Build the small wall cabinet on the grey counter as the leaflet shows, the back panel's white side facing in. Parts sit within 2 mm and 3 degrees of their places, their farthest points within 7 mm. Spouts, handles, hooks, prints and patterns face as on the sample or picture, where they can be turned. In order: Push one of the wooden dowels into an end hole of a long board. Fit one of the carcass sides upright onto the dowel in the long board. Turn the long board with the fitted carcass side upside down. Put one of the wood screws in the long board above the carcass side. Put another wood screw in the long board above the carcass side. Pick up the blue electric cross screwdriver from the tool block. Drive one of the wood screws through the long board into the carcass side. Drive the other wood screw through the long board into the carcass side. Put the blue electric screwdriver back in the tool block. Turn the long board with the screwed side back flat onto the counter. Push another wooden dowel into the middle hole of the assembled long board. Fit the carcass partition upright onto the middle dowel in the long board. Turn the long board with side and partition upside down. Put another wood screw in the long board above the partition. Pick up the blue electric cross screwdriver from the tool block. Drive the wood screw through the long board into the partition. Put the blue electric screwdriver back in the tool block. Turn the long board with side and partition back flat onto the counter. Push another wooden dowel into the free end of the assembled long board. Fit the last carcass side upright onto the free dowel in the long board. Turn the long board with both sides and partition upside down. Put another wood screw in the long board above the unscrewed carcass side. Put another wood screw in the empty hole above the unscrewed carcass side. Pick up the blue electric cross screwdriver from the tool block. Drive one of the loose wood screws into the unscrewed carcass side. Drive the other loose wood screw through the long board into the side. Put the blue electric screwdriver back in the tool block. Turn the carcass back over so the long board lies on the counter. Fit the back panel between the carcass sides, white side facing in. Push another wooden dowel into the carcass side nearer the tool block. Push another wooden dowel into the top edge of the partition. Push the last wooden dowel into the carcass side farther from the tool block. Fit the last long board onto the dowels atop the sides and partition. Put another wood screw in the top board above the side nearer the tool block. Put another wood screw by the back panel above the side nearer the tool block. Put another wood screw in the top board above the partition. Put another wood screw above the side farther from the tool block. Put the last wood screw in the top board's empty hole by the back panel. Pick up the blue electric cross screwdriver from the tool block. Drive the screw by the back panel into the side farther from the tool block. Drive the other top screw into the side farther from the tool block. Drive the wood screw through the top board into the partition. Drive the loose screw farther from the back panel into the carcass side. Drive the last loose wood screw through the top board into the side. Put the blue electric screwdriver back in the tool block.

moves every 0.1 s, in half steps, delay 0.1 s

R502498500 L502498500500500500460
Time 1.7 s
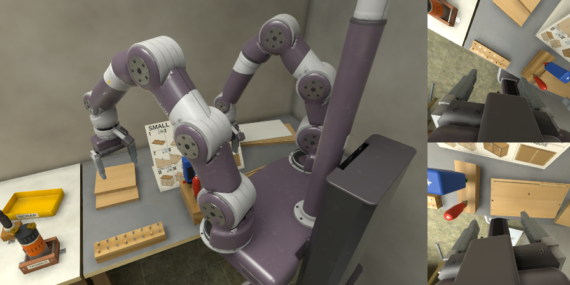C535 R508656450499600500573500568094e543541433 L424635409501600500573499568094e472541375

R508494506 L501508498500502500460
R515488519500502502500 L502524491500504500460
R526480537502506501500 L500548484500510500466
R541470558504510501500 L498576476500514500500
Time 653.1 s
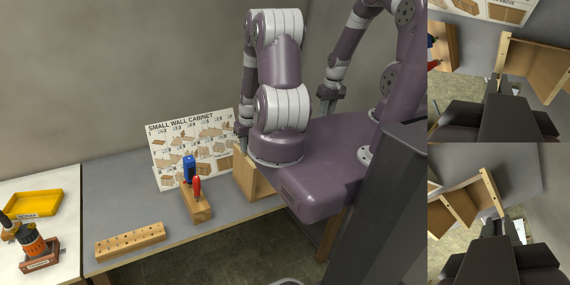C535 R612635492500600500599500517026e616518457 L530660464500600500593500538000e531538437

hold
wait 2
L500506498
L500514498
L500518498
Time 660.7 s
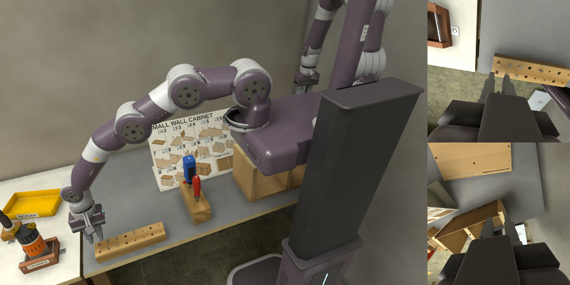C535 R598635529500600500599500517026e603517493 L399691386501600500592500538020e449585394

hold
hold
hold
hold
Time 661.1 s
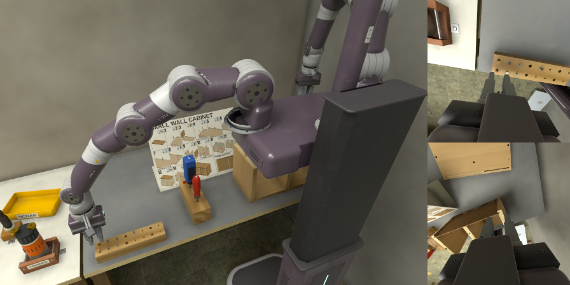C535 R599634526500600500599500517026e603518494 L400691384500600501592500538020e449585394

hold
hold
hold
L504496493
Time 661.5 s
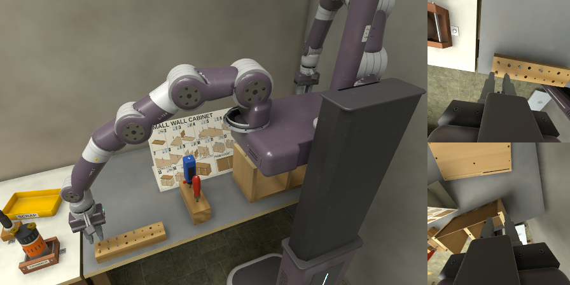C535 R599635528500600500599500517026e603518494 L400691386500600500592500538020e448585395

L504496491
L503498489
L506498490
L505496495500498502500
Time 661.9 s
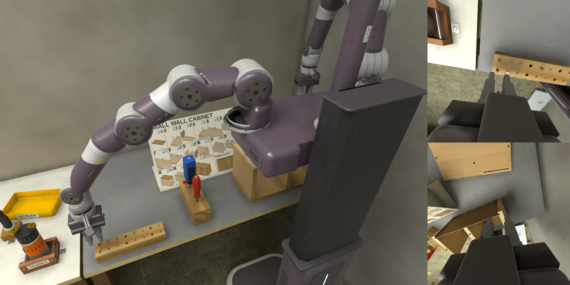C535 R599635527500600500599500517026e603518494 L400691383500600500592500538020e449585393

hold
L504498499500500500500
hold
hold
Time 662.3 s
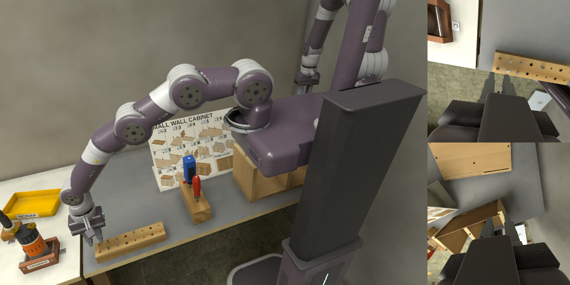C535 R599635527500600500599500517026e603518494 L400691383500600500592500539020e449584393

L500510500
L498522500
L498532500
L498538500
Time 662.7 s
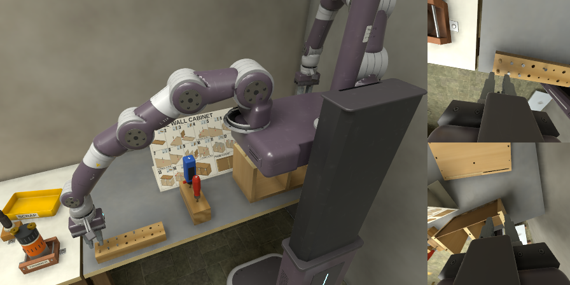C535 R599635527500600500599500517026e603518494 L400694383500600500592500539020e449588393

L500538502
L500530502
L500520500
L501514498
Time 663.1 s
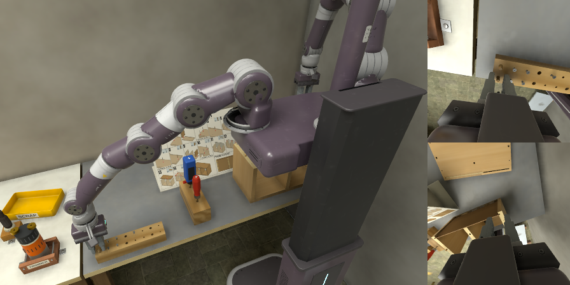C535 R599635527500600500599500517026e603518494 L399702383500600500592500539020e452600394

hold
L502500500
hold
hold
L502498500500500500480
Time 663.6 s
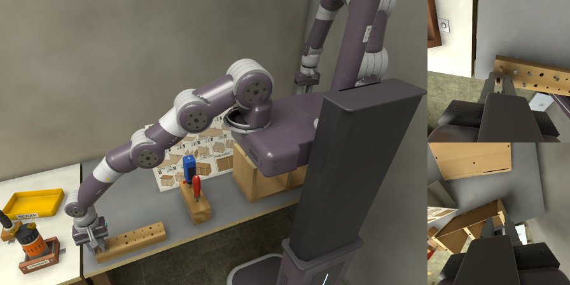C535 R599635527500600500599500517026e603518494 L399704383500600500592500539020e454605395

hold
hold
hold
hold
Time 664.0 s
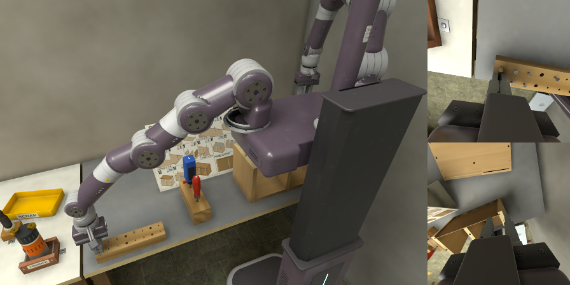C535 R599635527500600500599500517026e603518494 L399704383500600500592500539006e454605395

hold
L502494500e492480500
L504486501e478462495
L504476501e476448494
L502466500e476444494
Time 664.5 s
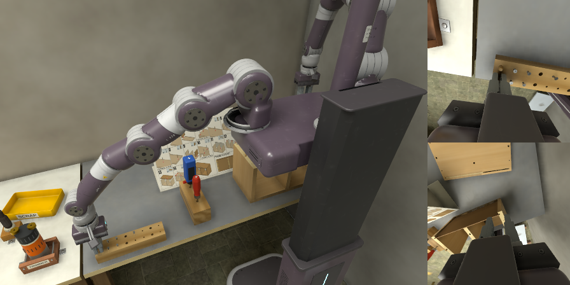C535 R599635527500600500599500517026e603518494 L399702383500600500592500539006e452601394

L505454503
L513444511
L527434526
L540426544
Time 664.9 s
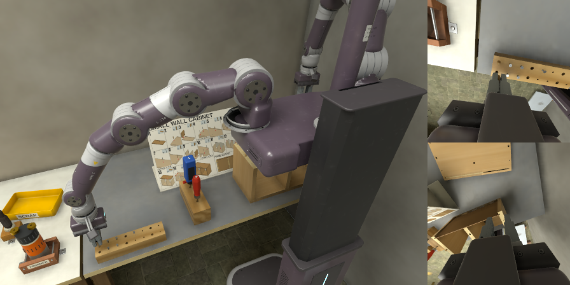C535 R599635527500600500599500517026e603518494 L401692385499600500592501539006e447585394

L554422559500502498500
L566420572
L571422577e524402547
L573422578
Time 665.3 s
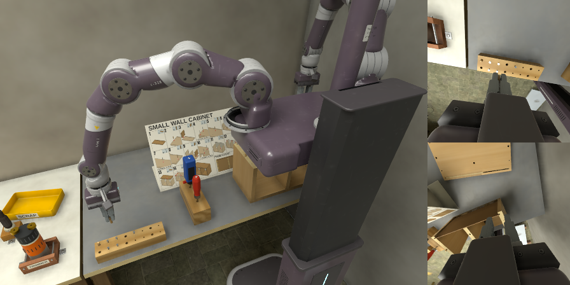C535 R599635527500600500599500517026e603518494 L414674400499600499592502538006e447554403

L573422576
L571422577
L571424577503500497500
L571424579
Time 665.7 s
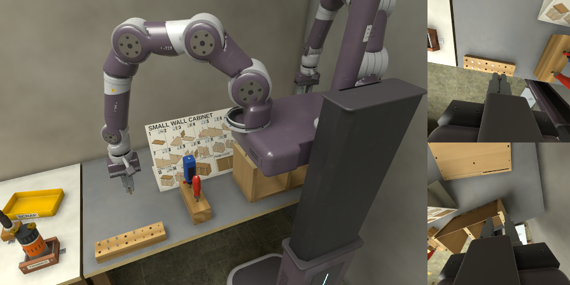C535 R599635528500600500599500517026e603518494 L428659415499600499592501538006e453539412

L573426578
L579434577
L584444578
L590454580
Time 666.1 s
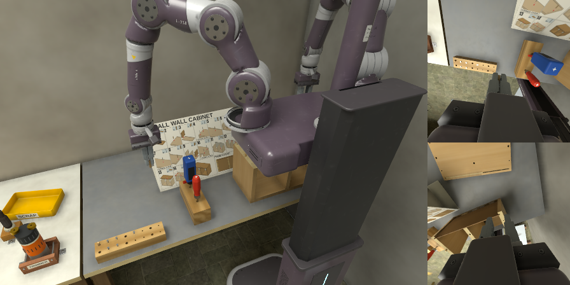C535 R599635528500600500599500517026e603518494 L444644432499600500592501539006e465522424

L592464580
L597468581
L598470578
L601470580
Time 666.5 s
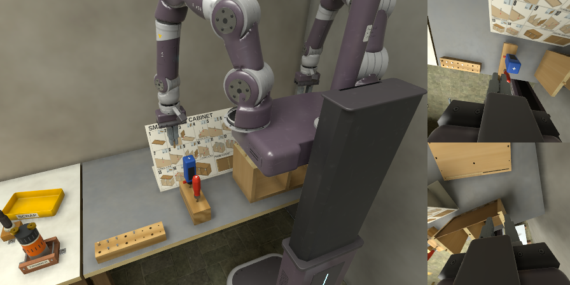C535 R599635528500600500599500517026e603518494 L464636449499600499592501539006e480513435

L599472580
L599472580
L599472580
L597472581
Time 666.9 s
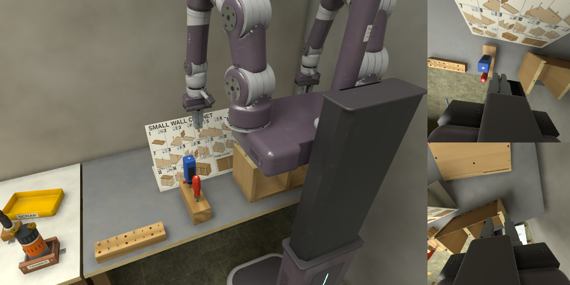C535 R599635528500600500599500517026e603518494 L486630466499600499592502539006e497507445

L599472580
L600476578
L602490567
L603506557501502498500
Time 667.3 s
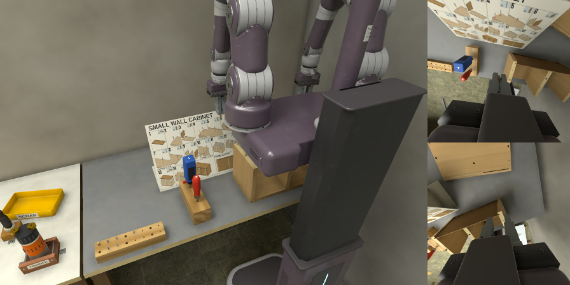C535 R599635528500600500599500517026e603518494 L507625482499600500592501539006e512505450

L607530539
L609548524
L611560513
L612566509
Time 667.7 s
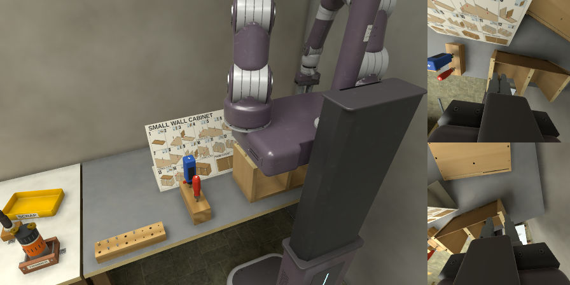C535 R599635528500600500599500517026e603518494 L530633489498600499593502538006e525511459

L611568507
L609568508
L600562506
L586552505
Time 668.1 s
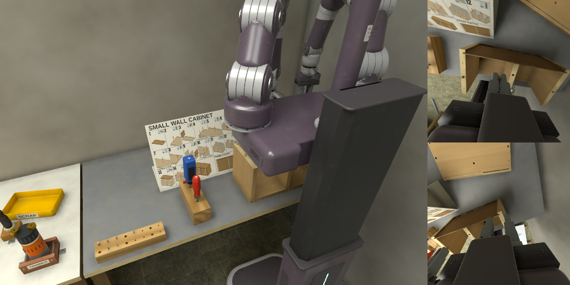C535 R599635528500600500599500517026e603518494 L553647491498600499593502538006e542523466

L561538503
L537524501
L518510499
hold
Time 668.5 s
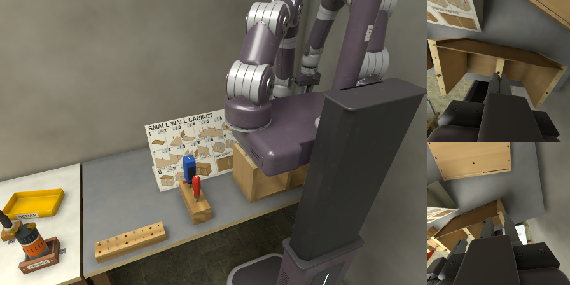C535 R599635528500600500599500517026e603518494 L565655491499600500593501538006e552532468

L500500500
hold
hold
hold
L499498496
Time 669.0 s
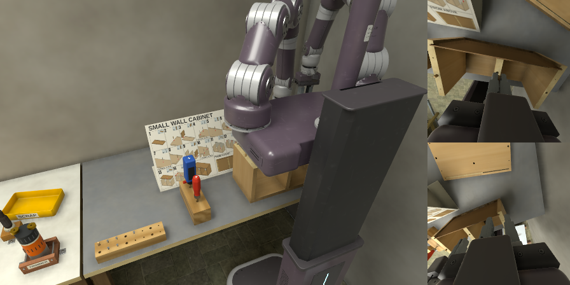C535 R599635528500600500599500517026e603518494 L565655491499600500593501538006e552533468

L499500496
L502512491
L503522487
L503526489
L502524491
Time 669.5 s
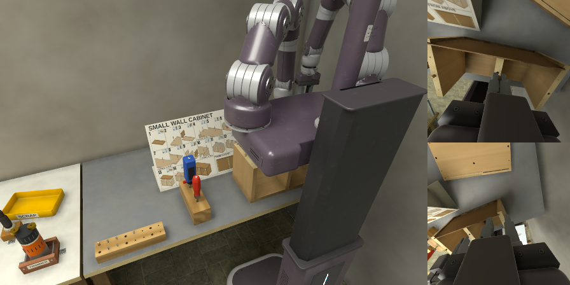C535 R599635528500600500599500517026e603518494 L566658490499600500593501538006e553535468

L499516496
L498510500
L498508499
L497510497
